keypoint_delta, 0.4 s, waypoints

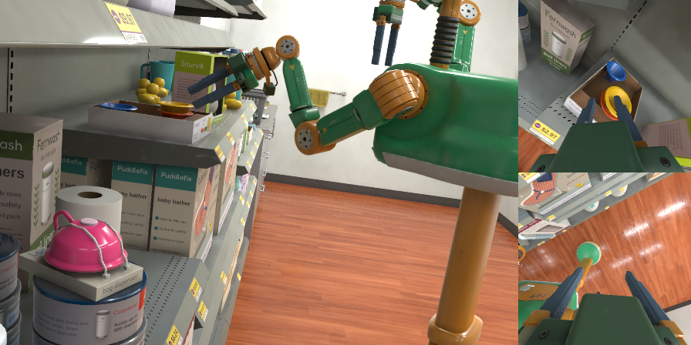R 328 3 1479, 0 100 0, 57 0 82, 80. L -124 132 1231, -83 56 0, -39 -57 72, 35. Camera 478, 3 23 97, 99 -13 0

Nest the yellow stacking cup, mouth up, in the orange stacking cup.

R501500500500500501500500501 L537494481480451545497513480
